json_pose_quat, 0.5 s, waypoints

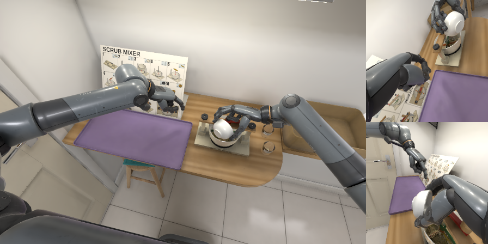R 534 -59 166, -35 55 -76, 59 76 27, 73, tips 17 0 124, 27 87 125, 6 93 125, -14 43 56. L 561 166 170, -2 0 -100, -68 73 1, 0, tips 35 -78 94, 29 -110 120, 6 -41 65, -13 -37 59. Base. Head 11 53. Camera 123 15 710, 59 12 -80, 20 -98 0
{"right": {"position": [0.534, -0.059, 0.166], "rotation": [0.261, -0.264, -0.900, -0.227], "gripper": 0.073, "thumb": [0.017, 0.000, 0.124], "index": [0.027, 0.087, 0.125], "middle": [0.006, 0.093, 0.125], "ring": [-0.014, 0.043, 0.056]}, "left": {"position": [0.561, 0.166, 0.170], "rotation": [0.007, 0.366, -0.931, -0.004], "gripper": 0.000, "thumb": [0.035, -0.078, 0.094], "index": [0.029, -0.110, 0.120], "middle": [0.006, -0.041, 0.065], "ring": [-0.013, -0.037, 0.059]}, "base": [0.000, 0.000, 0.000], "head": [0.200, 0.920]}

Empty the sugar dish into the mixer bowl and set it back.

{"right": {"position": [0.522, -0.050, 0.142], "rotation": [0.103, -0.257, -0.947, -0.162], "gripper": 0.058, "thumb": [0.018, 0.012, 0.125], "index": [0.027, 0.081, 0.125], "middle": [0.006, 0.088, 0.125], "ring": [-0.013, 0.043, 0.056]}, "left": {"thumb": [0.036, -0.078, 0.094], "middle": [0.006, -0.040, 0.065]}, "head": [0.197, 0.919]}
